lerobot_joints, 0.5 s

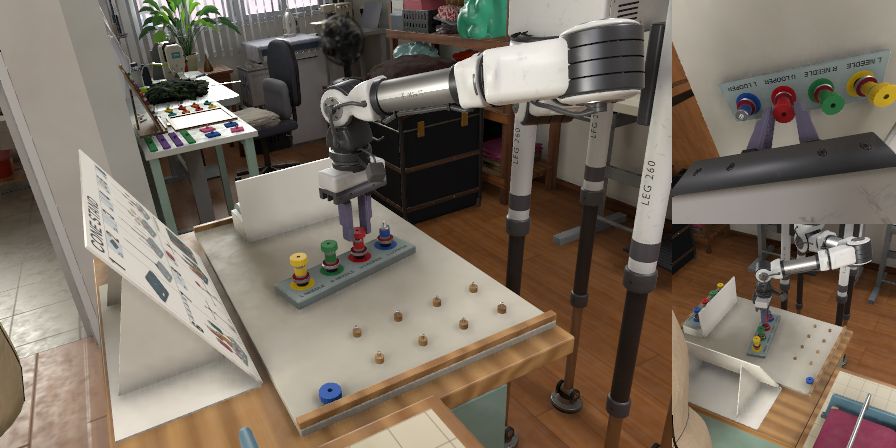R joints -55 109 91 125 75 78 -167, 628 -59 82, 1 0 -100, 99 15 1, 28. Torso joints 633. Base. Camera 1040 666 501, -41 -80 -44, -86 50 -10
{"j1.pos": -55.0, "j2.pos": 108.7, "j3.pos": 91.0, "j4.pos": 125.0, "j5.pos": 75.3, "j6.pos": 78.3, "j7.pos": -167.3, "grip.pos": 26, "t1.pos": 632.6, "forward.pos": 0.0, "left.pos": 0.0, "turn_left.pos": 0.0}

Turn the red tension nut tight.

{"j1.pos": -55.3, "j2.pos": 106.5, "j3.pos": 89.5, "j4.pos": 125.3, "j5.pos": 76.3, "j6.pos": 80.5, "j7.pos": -142.7, "grip.pos": 0, "t1.pos": 632.7, "forward.pos": -0.1, "left.pos": 0.1, "turn_left.pos": 0.0}
